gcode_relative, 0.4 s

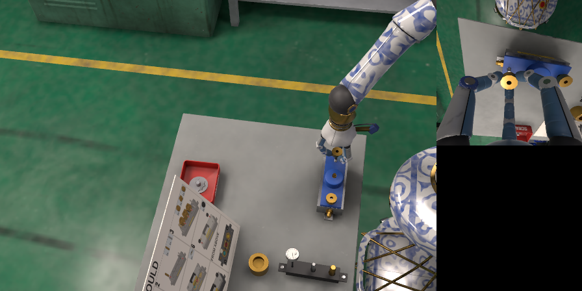R 381 -82 102, -1 0 -100, 34 94 0, 23, tips 0 -21 146, 18 10 146, -15 9 146. Base. Camera 417 793 1558, 17 -50 -85, -98 -19 -9

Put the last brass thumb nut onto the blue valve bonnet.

G91 G1 X0.0 Y0.5 Z-3.2 A0.0 B0.0 C0.0 S8.5
